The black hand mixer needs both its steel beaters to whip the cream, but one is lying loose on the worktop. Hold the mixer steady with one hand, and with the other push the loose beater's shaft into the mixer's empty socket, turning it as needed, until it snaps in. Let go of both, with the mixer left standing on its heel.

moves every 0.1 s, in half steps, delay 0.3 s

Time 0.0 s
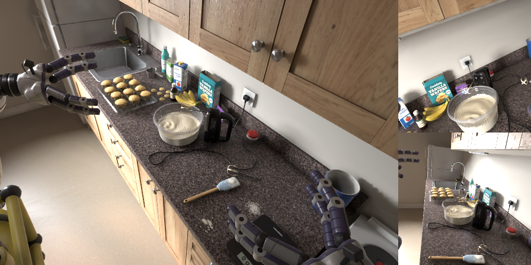C541 R555624332463507593592487537202t529383735i529616735m471616735r471384735e545717206 L402624459595507530526534409201t529617735i529383734m471383734r471617734e243696475

hold
R500496500 L500496500
R498486499e499488504 L498486499e500488500
R498472499e498476506 L498472499e500476500
R498460499e498464506 L497460500e498462499
R500454500e498456509 L498454499e494450495
R500448500e500450510 L500450500e492444494
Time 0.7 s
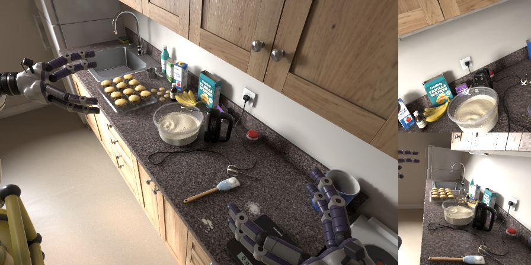C541 R555621332463507593592487538202t529383735i529616735m471616735r471384735e545716206 L402621459595507530526534409201t529617735i529383734m471383734r471617734e243694474

R498452499e498452506 L500452500e494450495
R499458502e499456502 L500458500e497456498
R502458501e499458502 L502458501e498458499
R500458500e498458503 L500456500e498458499
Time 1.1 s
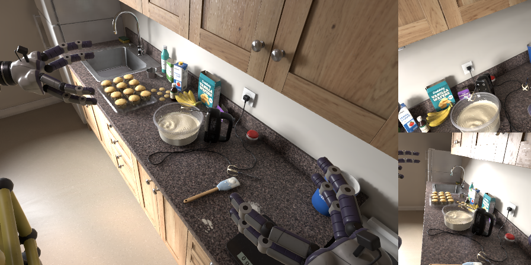C541 R554611332463507593592487538202t529383735i529616735m471616735r471384735e545707208 L402611459595507530526534409201t529617735i529383734m471383734r471617734e242684474

R500458500e497460500 L498458499e498460499
R502458501e499458502 L502460501e498458499
R502462501e499460502 L502460501e500460500
R500458500e499458502 L500456500e500458500
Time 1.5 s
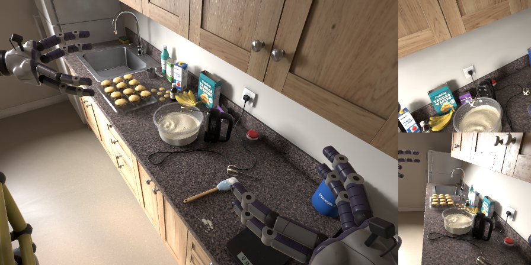C541 R554602332463507593592487538202t529383735i529616735m471616735r471384735e544698209 L402601459595507530526534409201t529617735i529383734m471383734r471617734e241674473

R500458500e498458499 L500458500e500460500
R500460500e498460499 L500460500e502462501
R502462501e499462502 L500462500e502464501
R502462501e499462502 L502462501e502464501
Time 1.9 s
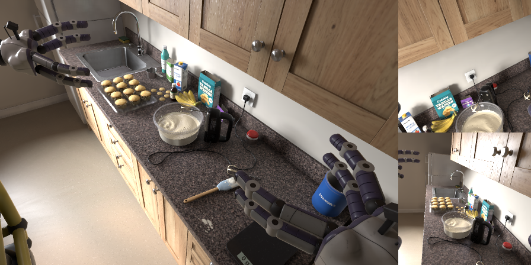C541 R555592332463507593592487538202t529383735i529616735m471616735r471384735e544689210 L402592459595507530526534409201t529617735i529383734m471383734r471617734e241664473

R500470500e498468499 L500470500e508474506
R501480498e498478499 L500480500e513488510
hold
hold
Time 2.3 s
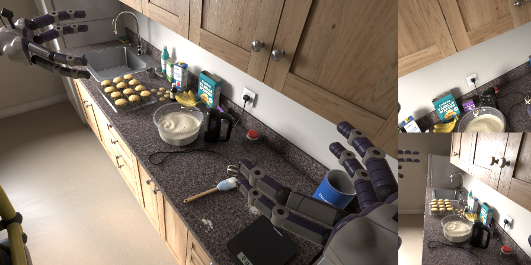C541 R555584332463507593592487538202t529383735i529616735m471616735r471384735e544680210 L402584459595507530526534409201t529617735i529383734m471383734r471617734e241656473

hold
hold
hold
hold
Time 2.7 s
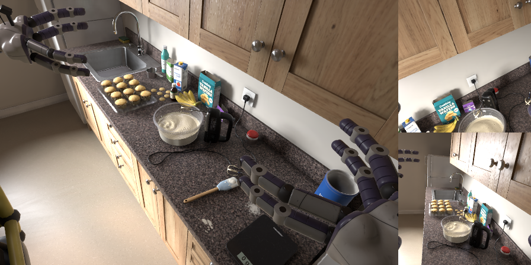C541 R555583332463507593592487537202t529383735i529616735m471616735r471384735e543677209 L402583459595507530526534409201t529617735i529383734m471383734r471617734e243655474

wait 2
Le508506503
Le512508504
Le511508506
L500498500e513508505
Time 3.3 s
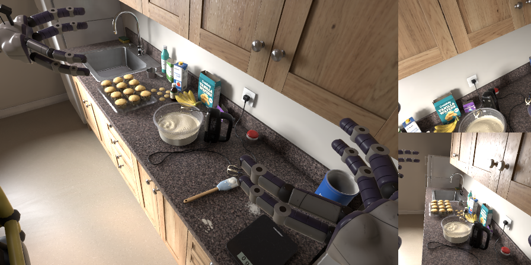C541 R555583332463507593592487537202t529383735i529616735m471616735r471384735e544677210 L402582459595507530526534409201t529617735i529383734m471383734r471617734e243654474

Le515506507
Le515508507
Le517512511
Le525514517
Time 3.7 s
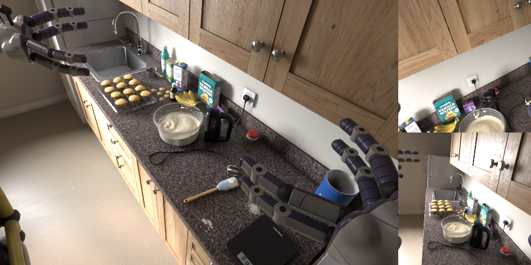C541 R555583332463507593592487538202t529383735i529616735m471616735r471384735e544677210 L402582459595507530526534409201t529617735i529383734m471383734r471617734e246656476

Le529516518
Le530516516
R499500502t500503500i500497500m500497500r500503500 L502502501t500496500i500504500m500504500r500496500e533514516
R495506503497502500500t500512500i500488500m500488500r500512500 L518512496498502503500t500488500i500512500m500512500r500488500e523504513
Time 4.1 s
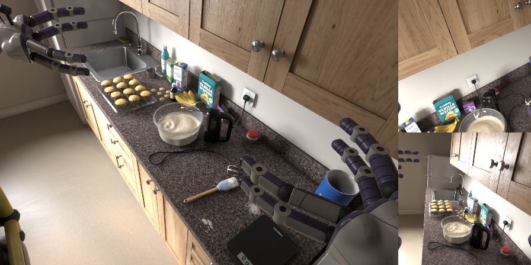C541 R555582332463507593592487537202t529383735i529616735m471616735r471384735e544677209 L402582459595507530526534409201t529617735i529383734m471383734r471617734e251659479

R490520510 L543528493496504505500t500488500i500512500m500512500r500488500e518492509
R484526510494504501500t500509499i500489499m500489499r500511499 L564538489495506506500t500491500i500511500m500511500r500489500e550498521
R486534515493506502500t500506500i500489500m500489500r500511500 L581548484494508508500t500494500i500511500m500511500r500489500
R482542519492506501500t500505500i500490500m500490500r500510500 L591554485493508509500t500495500i500511500m500511500r500489500
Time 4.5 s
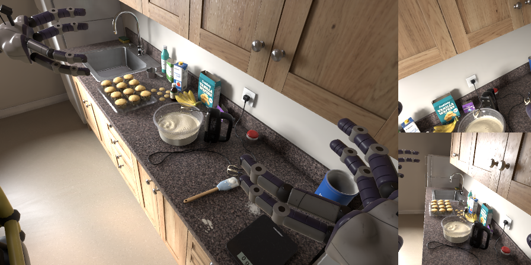C541 R554583333464508593592488537197t529388735i529611735m471611735r471389735e543677209 L404584459596508529524533409196t529611735i529389735m471389735r471611735e257662482

R477548520490506503500t500506500i500495500m500495500r500505500 L592556483494508511500t500494500i500511500m500511500r500489500
R474548520490506503500t500507500i500497500m500497500r500503500 L590556482494510511500t500493500i500511500m500511500r500489500
R475548519490506500500t500501501i500492501m500492501r500508501 L586554484493510509500t500492500i500511500m500511500r500489500
R474548520490504500500t500499500i500499500m500499500r500501500 L588554485491508511500t500492500i500511500m500511500r500489500
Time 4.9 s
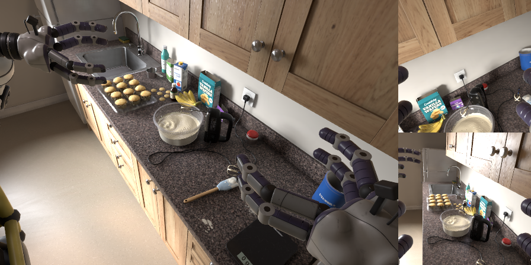C541 R551591336467512594594490534170t529400735i529596735m471596735r471404735e543680206 L420593456596515523518530406169t529600735i529404735m471404735r471596735e273664488

R476548522489506501500t500503501i500494501m500494501r500506501 L591554485493508509500t500492500i500511500m500511500r500489500
R476548522489506501500t500515501i500482501m500482501r500517501 L591554485493508509500t500491500i500512500m500512500r500488500
R474548520489506501500t500503499i500502499m500502499r500497499 L591558485493510509500t500491500i500512500m500512500r500488500
R477548520490506503500i500508499m500508499r500492499 L588554485493508509500t500490500i500512500m500512500r500488500
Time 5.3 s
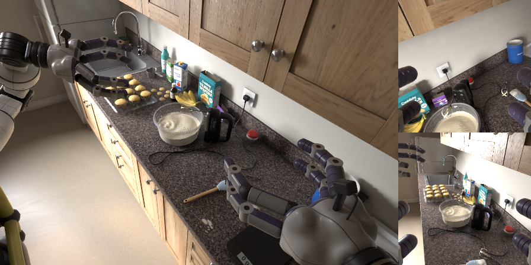C541 R545601341472519594595494530161t529404735i529590735m471590735r471410735e541683202 L440606452596524516509527404146t529590735i529418735m471418735r471582735e295668493

R474548520489506501500 L589556483493508509500t500490500i500512500m500512500r500488500
R474548520489506501500t500498500 L588556485494508508500t500490500i500512500m500512500r500488500
R474546520489506501500 L587558487494508508500t500491500i500512500m500512500r500488500
R476548522489506501500 L585558488494508508500t500489500i500512500m500512500r500488500
